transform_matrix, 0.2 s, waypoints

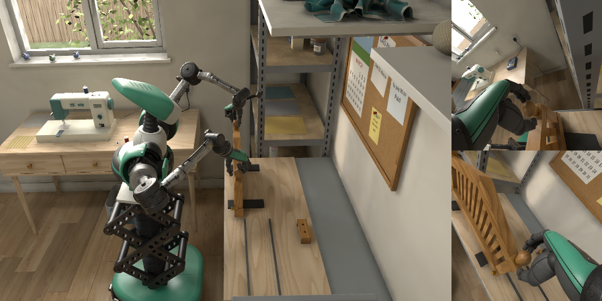R 438 -183 254, -1 1 -100, 88 47 0, 41, tips 16 19 124, 23 75 125, 6 75 126, -10 40 66, -21 39 59. L 442 268 253, 0 0 -100, 41 -91 0, 41, tips 15 -19 124, 23 -75 126, 7 -75 125, -10 -40 66, -22 -39 59. Base. Camera 425 -1531 1185, -2 85 -52, 100 1 -3
right matrix: -0.469 0.883 -0.006 0.438 0.883 0.469 0.009 -0.183 0.011 -0.001 -1.000 0.254; gripper: 0.041; thumb: 0.016 0.019 0.124; index: 0.023 0.075 0.125; middle: 0.006 0.075 0.126; ring: -0.010 0.040 0.066; little: -0.021 0.039 0.059
left matrix: 0.911 0.411 0.005 0.442 0.411 -0.911 -0.001 0.268 0.004 0.003 -1.000 0.253; gripper: 0.041; thumb: 0.015 -0.019 0.124; index: 0.023 -0.075 0.126; middle: 0.007 -0.075 0.125; ring: -0.010 -0.040 0.066; little: -0.022 -0.039 0.059
base: 0.000 0.000 0.000

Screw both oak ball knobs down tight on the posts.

right matrix: -0.469 0.883 -0.005 0.438 0.883 0.469 0.009 -0.182 0.011 0.000 -1.000 0.254; middle: 0.006 0.075 0.125; ring: -0.010 0.040 0.065
left matrix: 0.816 0.578 0.005 0.442 0.578 -0.816 0.000 0.269 0.003 0.003 -1.000 0.251; middle: 0.007 -0.076 0.125; little: -0.021 -0.039 0.060
